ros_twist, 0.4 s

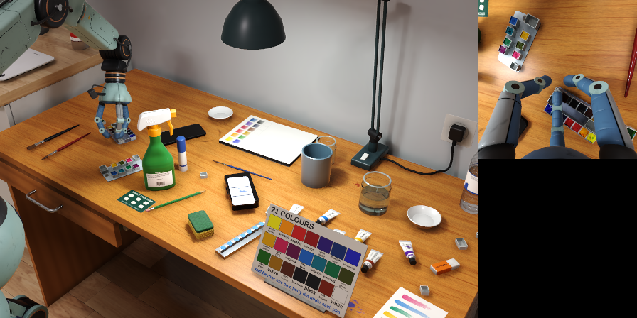R 488 74 788, -42 -24 -87, 36 84 -41, 24, tips 0 -20 146, 17 10 146, -17 10 147. Base. Camera -443 -1009 1615, 68 47 -56, 56 -83 -1

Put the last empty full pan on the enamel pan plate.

twist: {linear: {x: 0.024, y: 0.033, z: 0.011}, angular: {x: -0.04, y: -0.33, z: -0.83}}
gripper: {position: 0.024}
thumb: {thumb_x: 0.000, thumb_y: 0.000, thumb_z: 0.000}
index: {index_x: 0.000, index_y: 0.000, index_z: 0.000}
middle: {middle_x: 0.001, middle_y: -0.003, middle_z: 0.000}
cmd_vel: {linear: {x: 0.000, y: 0.000}, angular: {z: 0.000}}
